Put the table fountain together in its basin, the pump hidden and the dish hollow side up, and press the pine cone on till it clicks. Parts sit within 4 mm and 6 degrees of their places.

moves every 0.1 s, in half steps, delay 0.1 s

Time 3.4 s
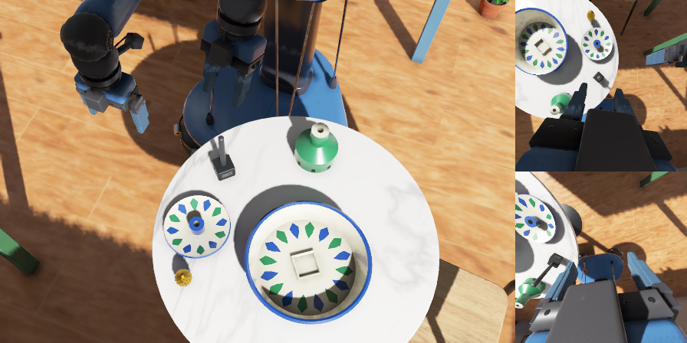C563 R435724390500600500408500539094e451677468 L486700387480593470416500555050e547685454

R500542500e500540500 L500542500e500540500
R500542500e500540500 L500542500e500540500
R500542500e500540500 L500542500e500540500
R502540500e500540500 L500540502e500540500
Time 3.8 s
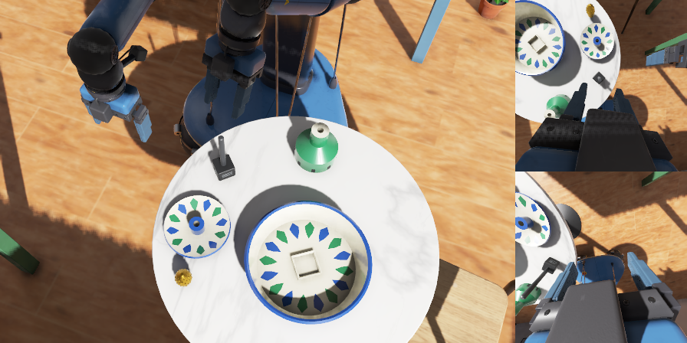C563 R435732391500600500408500539094e451686468 L486709387480593470416500555050e547694454

R502540500e500540500 L500540502e500540500
R500540500e500540500 L502540500e500540500
R500540500e500540500 L502540500e498540498
R500540500e500542500 L500540500e498540498
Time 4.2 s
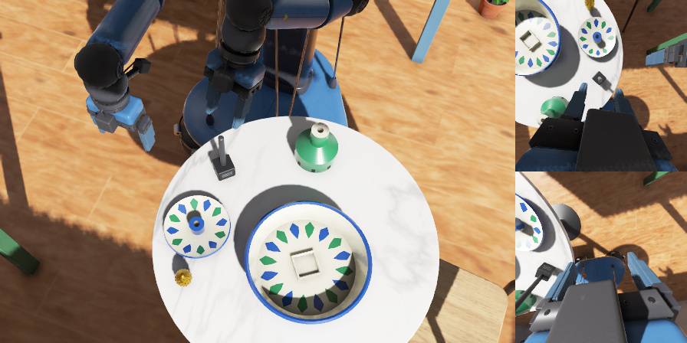C563 R435741390500600500408500539094e451695468 L487718387480593470416500555050e547703454

R500534500e500540500 L498534500e496540496
R500524500e500534498 L500524500e494532494
hold
hold
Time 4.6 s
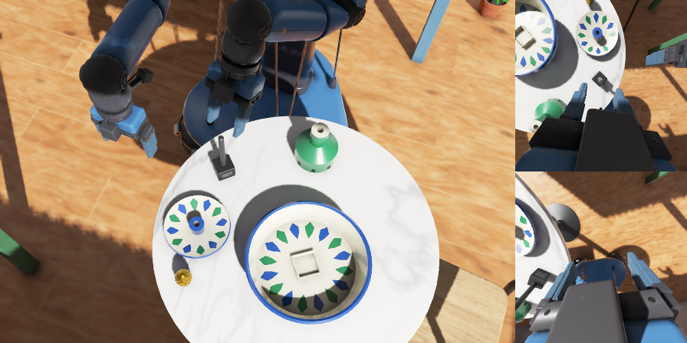C563 R435748390500600500408500539094e451703468 L486725387480593470416500555050e546712454

R500502502
hold
hold
L496524494500500500481
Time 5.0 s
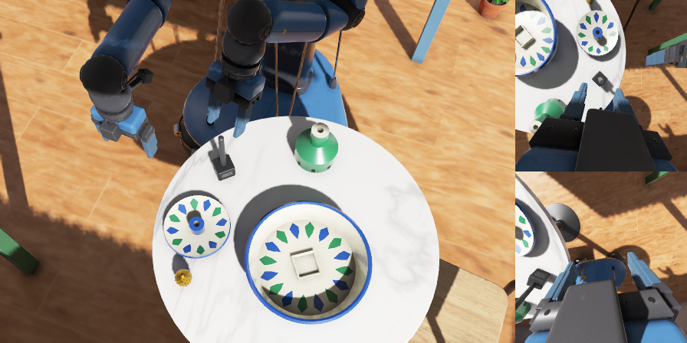C563 R435748391500600500408500539094e451704468 L487725387480593470416500555050e546712454

L490546488
L489556484
L489554484500500500500
L492540488
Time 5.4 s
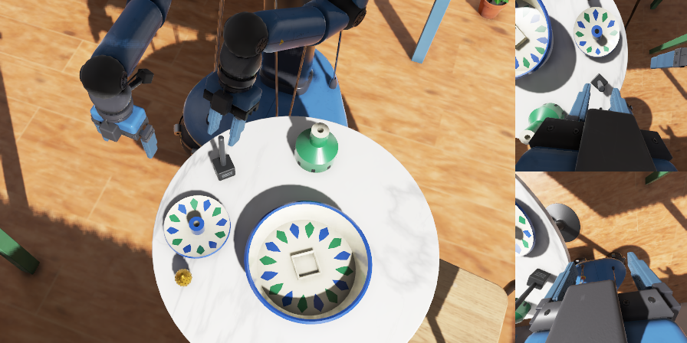C563 R435748391500600500408500539094e451704468 L485733385480593470416500555031e547712454

L496524494500500500469
L498512498
L498506498
hold
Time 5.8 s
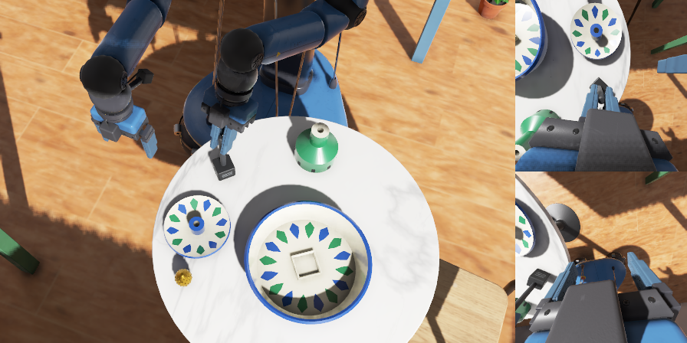C563 R435748391500600500408500539094e451704468 L484738383480593470416500555011e547712454

hold
hold
L502504500
L506484494
L513462484500502500500
